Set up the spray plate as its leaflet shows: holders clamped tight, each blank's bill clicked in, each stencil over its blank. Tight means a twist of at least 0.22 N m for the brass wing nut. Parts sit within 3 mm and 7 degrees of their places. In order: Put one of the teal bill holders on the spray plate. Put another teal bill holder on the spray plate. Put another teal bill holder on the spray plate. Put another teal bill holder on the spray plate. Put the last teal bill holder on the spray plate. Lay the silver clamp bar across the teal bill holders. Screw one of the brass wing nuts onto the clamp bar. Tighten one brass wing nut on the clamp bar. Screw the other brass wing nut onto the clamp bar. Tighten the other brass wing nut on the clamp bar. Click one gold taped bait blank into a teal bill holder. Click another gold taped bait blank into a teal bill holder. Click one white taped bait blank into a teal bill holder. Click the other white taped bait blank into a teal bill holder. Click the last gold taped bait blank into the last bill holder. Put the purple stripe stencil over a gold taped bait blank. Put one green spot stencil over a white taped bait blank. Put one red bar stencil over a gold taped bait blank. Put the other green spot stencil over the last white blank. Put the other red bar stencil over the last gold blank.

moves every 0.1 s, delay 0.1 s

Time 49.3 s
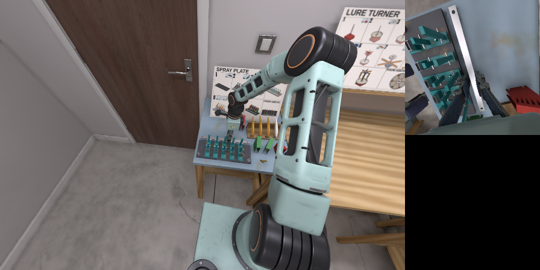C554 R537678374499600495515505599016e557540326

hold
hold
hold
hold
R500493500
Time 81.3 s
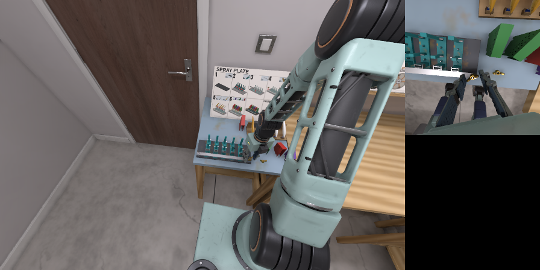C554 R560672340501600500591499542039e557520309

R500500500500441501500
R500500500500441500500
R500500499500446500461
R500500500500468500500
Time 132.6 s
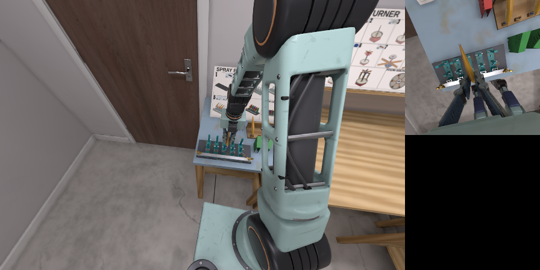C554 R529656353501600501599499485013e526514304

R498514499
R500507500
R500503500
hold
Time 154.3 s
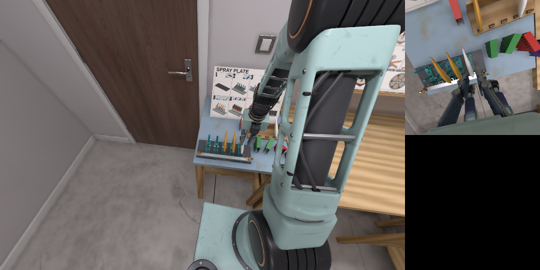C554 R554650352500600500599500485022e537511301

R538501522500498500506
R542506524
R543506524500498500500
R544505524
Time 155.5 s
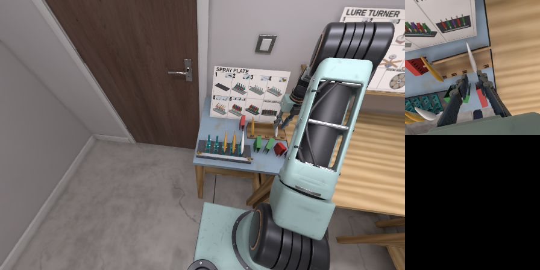C554 R604656379500600499600500491028e563534320

R503505502
hold
hold
hold
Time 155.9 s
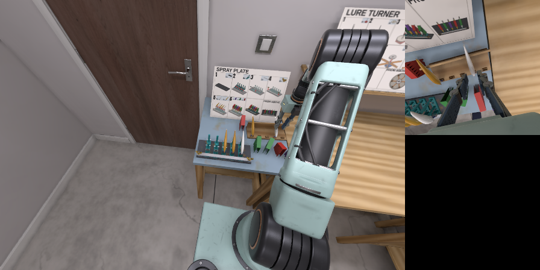C554 R605658380500600499600500492028e565537322

R500509500501500499500
R500518500
R500525500
R501526500e501514509
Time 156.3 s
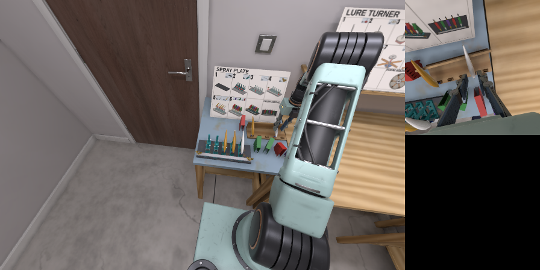C554 R605663380501600500600499492028e565538323

R500520500
R499511500501500500500
R500505500
hold
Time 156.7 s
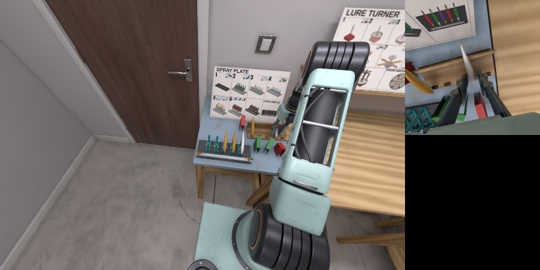C554 R605671380501600501600499492028e566543326

hold
R500499500500500500472
hold
hold
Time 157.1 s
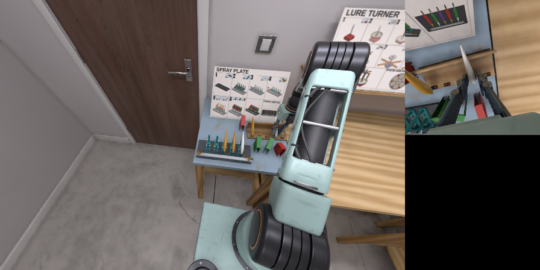C554 R605671380501600501600499492015e566543326

hold
hold
hold
hold
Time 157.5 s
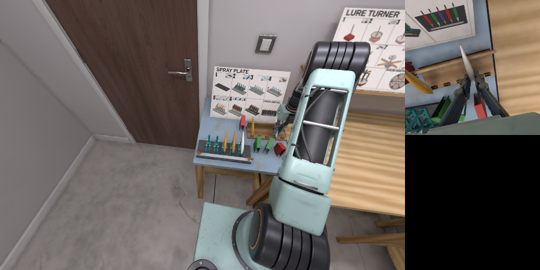C554 R605671380501600501600499492013e566543326

hold
R500494500
R499487500
R499479500
R497473499
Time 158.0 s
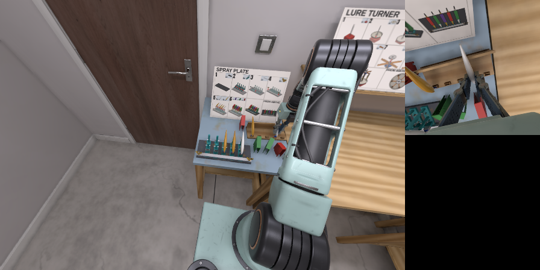C554 R605667380501600501600499492013e565540324

R489469496500501500500
R479469493
R467474491
R458480488499501500500
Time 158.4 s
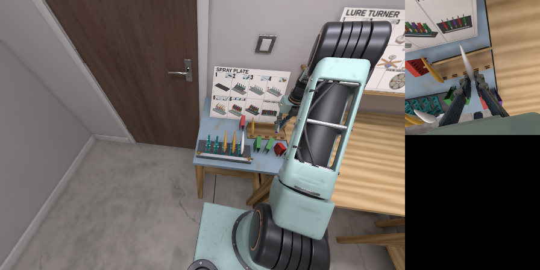C554 R599654378501600502600499491013e558529318

R452486486
R450489485
R450490485499501501500
R450490485
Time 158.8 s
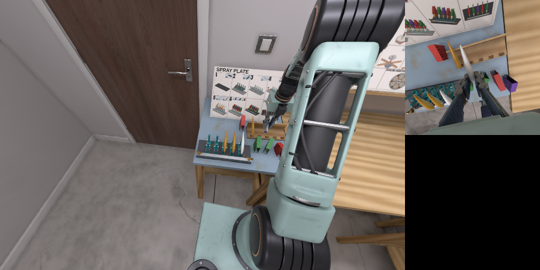C554 R578648372502600501599499490013e546519311

R450490485499501501500
R450491485499502500500
R449491485
R449490485499501501500
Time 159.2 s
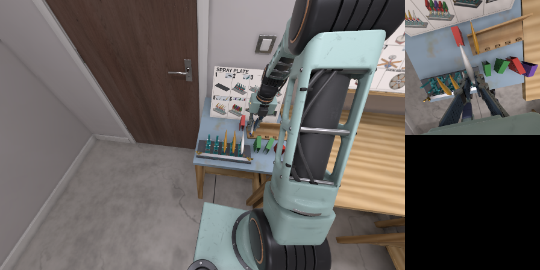C554 R555644366501600501599499487013e535512303

R450490485499501501500
R450491486
R451495486500501500500
R455500486
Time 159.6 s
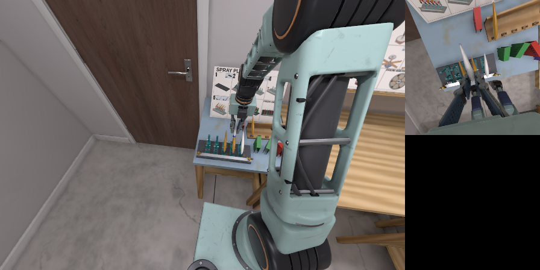C554 R533640359501600501599499486013e527508295

R463509489
R474518492499501501500
R485530496
R493538498e489517522
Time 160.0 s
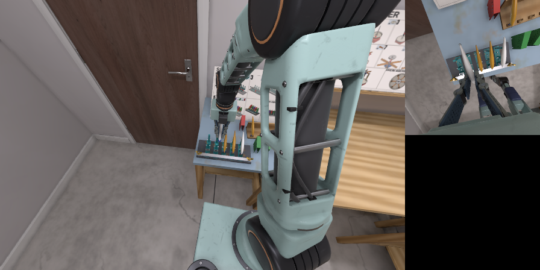C554 R519645355501600500599499485013e521511298

R498536499
R500528500
R501517500
R501508500
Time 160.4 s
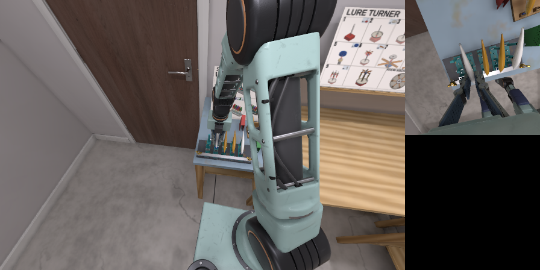C554 R518659355501600500599499485013e519517306

R500503500
R500501500
hold
hold
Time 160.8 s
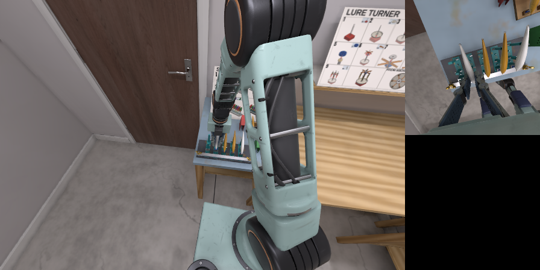C554 R518660355501600500599499485013e519517306

R500500500
R500502500
R500504500
R500505500
R500505500
R500504500
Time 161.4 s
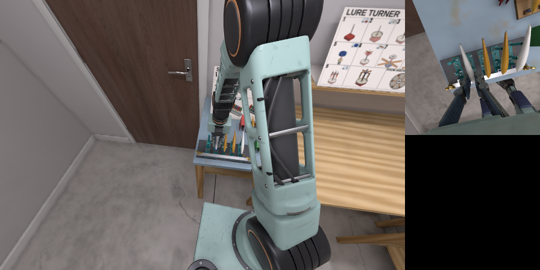C554 R518662355501600500599499485013e519518307

R500504500
R500505500
R500505500
R500504500
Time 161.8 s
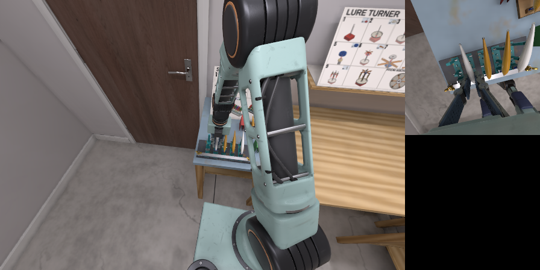C554 R518664355501600500599499485013e519520309

R500503500
hold
hold
R500502500499500501515
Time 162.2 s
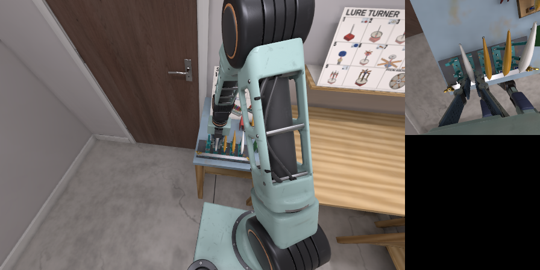C554 R518665355501600501599499485013e518520309

R500501500499500501509
hold
R500499500
hold
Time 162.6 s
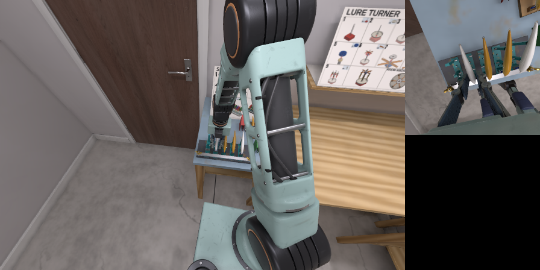C554 R518665355500600500599500485022e519520309

hold
hold
hold
R500492500
R500482500
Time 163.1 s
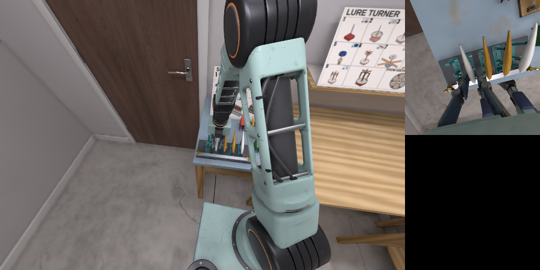C554 R518664355500600500599500485022e519519309

R500470499
R501464500500500500506
R507467504
R515476509500499499500
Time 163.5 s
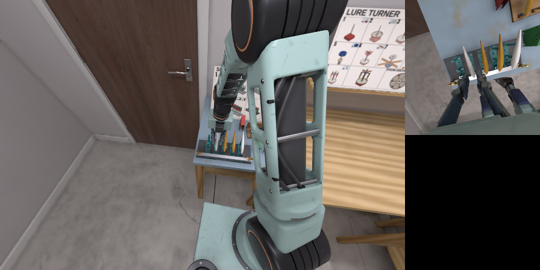C554 R518653355500600500599500485022e521513301

R528488515
R539498521500499500500
R545504524
R546505524500498500500
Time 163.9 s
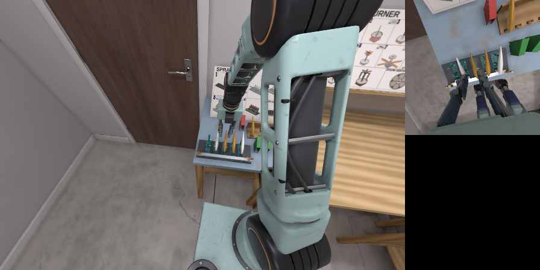C554 R532647362500600500599500486028e528513303

R546505524500497500500
R546505524
R546505524500499500500
R546505524501498499500
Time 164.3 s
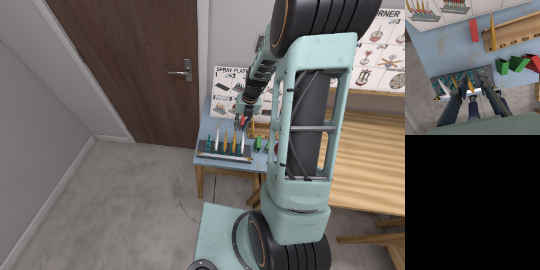C554 R552649372500600500599500489028e538519312

R544507523
R540509521501499500500
R526515514
R513519507
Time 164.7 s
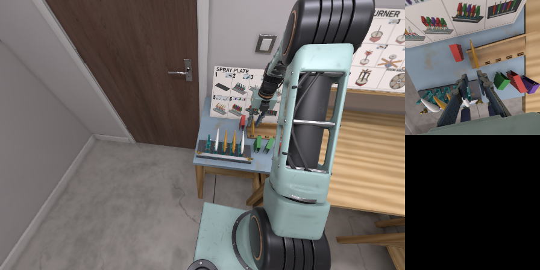C554 R571652382500600500600500491028e547527319

R503515503
R500507500
R500502499
hold
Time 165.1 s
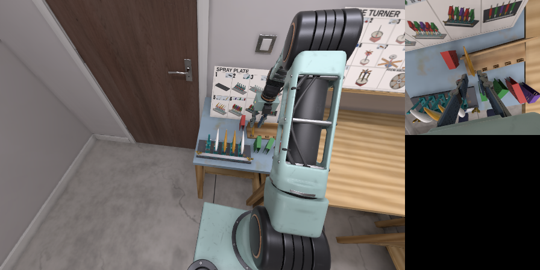C554 R573658383500600500600500491028e548530321

hold
R499508500500500499500
R499518500
R499526501
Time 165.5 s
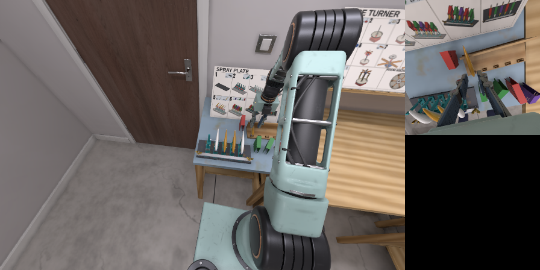C554 R573659383500600501600500491028e548530322

R500526501
R500520500
R500511499
R501504500
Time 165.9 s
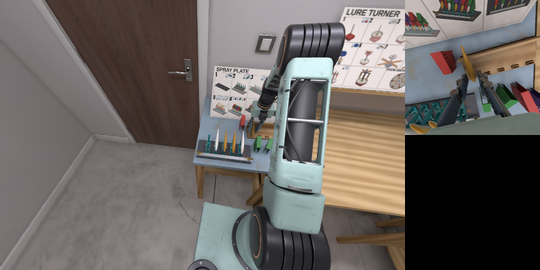C554 R572669383501600500600499491028e549536326

hold
R500500500
R500500499500500499472
hold
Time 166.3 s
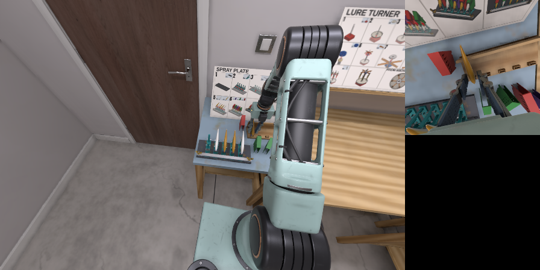C554 R572670383501600500600499491028e549537326

R500500500
hold
hold
hold
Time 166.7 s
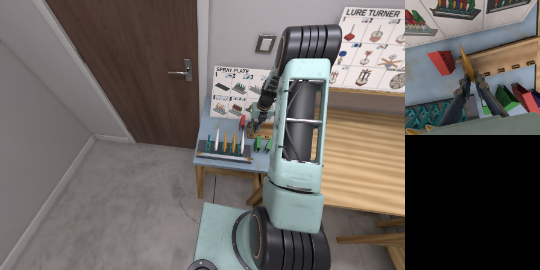C554 R572670383502600500600498491013e549537326

hold
hold
R499494500
R499488500e496493496
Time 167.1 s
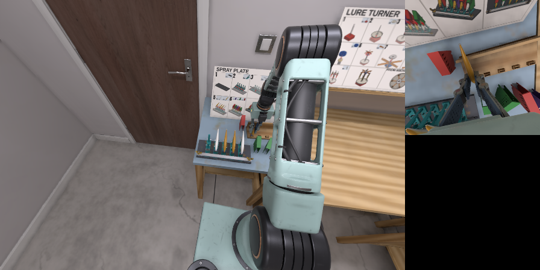C554 R572670383502600500600498491013e548536326

R500480500e495489493
R500474500e496486490
R500466500e496482486
R498461499e495480484
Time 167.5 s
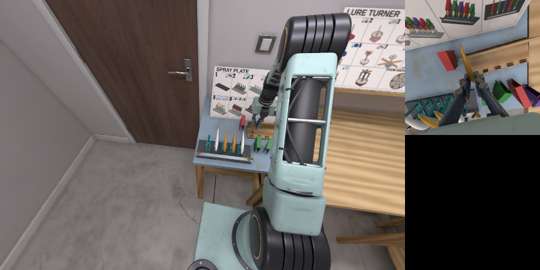C554 R572658383502600501600498491013e546530321

R491464497e492480484
R483471493e488481484
R472479488499501500500e484482483
R463486485e481484483
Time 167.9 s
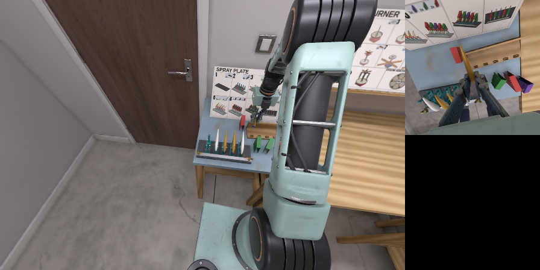C554 R565645380501600501600499490013e541521314

R457493482500501501500e479486484
R453498481500501501500e479488485
R453500481499501500500
R453500481499501500500
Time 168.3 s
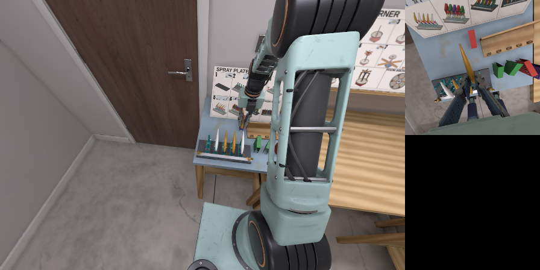C554 R545643372501600501599499489013e532515307

R453499480499501501500
R453499480500502501500
R453500481
R454503481499501500500
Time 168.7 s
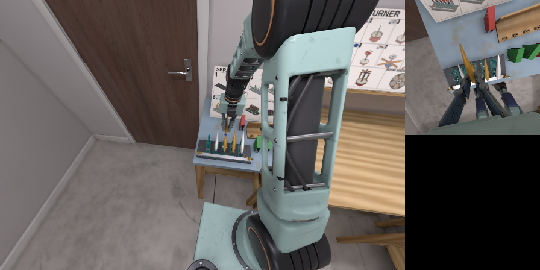C554 R524643363501600501599499487013e523512300

R459508483499501501500
R465515485
R475523490
R485528494500501500500
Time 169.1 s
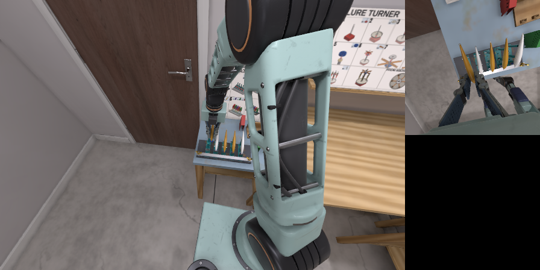C554 R509650357501600500599500486013e517513300

R493528497
R498524499
R500515500
R500507501
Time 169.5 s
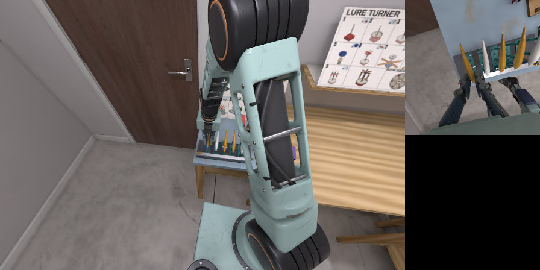C554 R507660356501600500599499485013e514518306

hold
R500501500
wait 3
R500501500
R501503500
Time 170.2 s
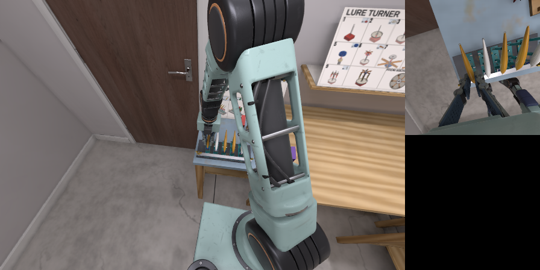C554 R507661356501600500599500485013e514519306

R501505500
R500505500
R500505500
R500505500
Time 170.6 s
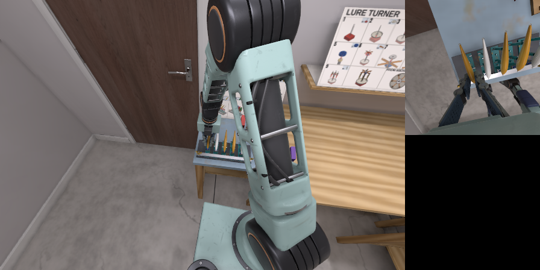C554 R507663356501600500599500485013e513520308

R500505500501500501500
R500505500
R500504500500500500500
R500503500
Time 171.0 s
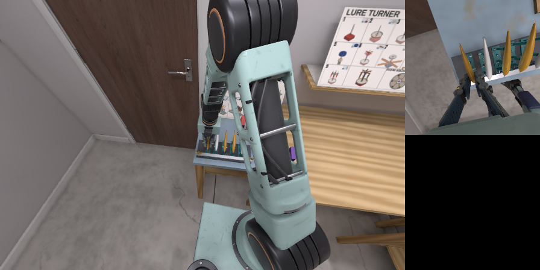C554 R507665357500600501599500485013e514521309

hold
hold
R500501500500500500514
R500500500500500500510
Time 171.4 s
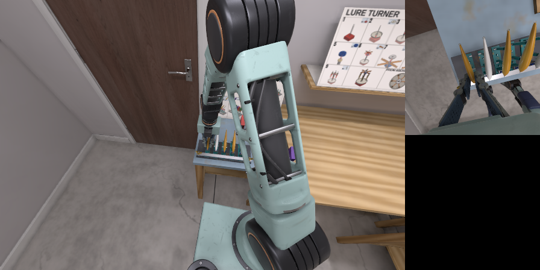C554 R507665356501600501599500485014e513521309

hold
hold
hold
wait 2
R500492500
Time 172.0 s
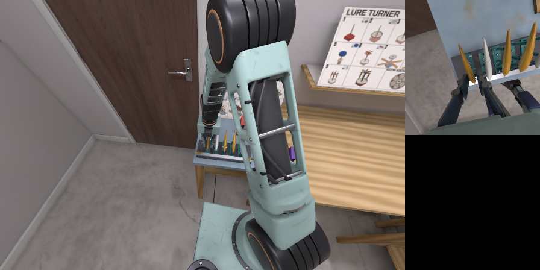C554 R507665356500600501599500485023e513521309

R500483500
R500473500
R502467500499500500504
R510471499
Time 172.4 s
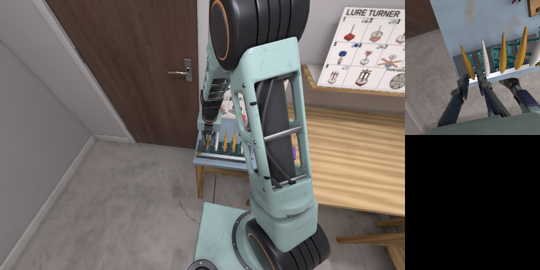C554 R507656356500600501599500485023e516515302

R522480498
R536490496
R545498494500499500500
R549501494
